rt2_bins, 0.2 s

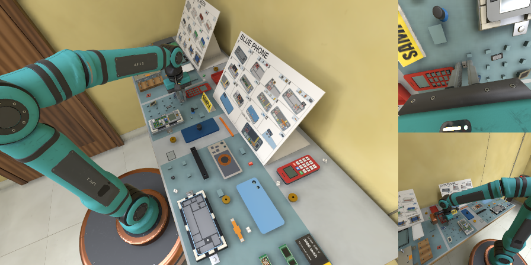R 302 434 16, 0 0 -100, -91 -41 0, 14. Camera 496 -282 646, -13 62 -77, 99 2 -15

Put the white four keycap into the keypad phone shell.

0 128 128 128 128 128 128 230
